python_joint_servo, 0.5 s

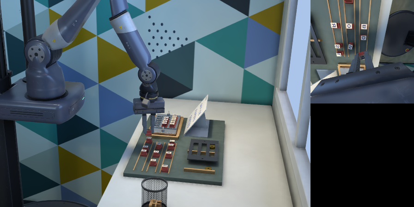R joints 3 51 100 0 30 68, 463 -19 85, 0 0 -100, -94 -33 0, 16. Torso joints 531. Base. Camera 736 -1555 785, -15 92 -36, 99 17 2
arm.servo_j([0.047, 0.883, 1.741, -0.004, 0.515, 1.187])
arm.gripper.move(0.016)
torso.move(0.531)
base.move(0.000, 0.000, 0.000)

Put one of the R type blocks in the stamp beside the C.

arm.servo_j([-0.138, 0.875, 1.681, 0.001, 0.585, 0.334])
arm.gripper.move(0.011)
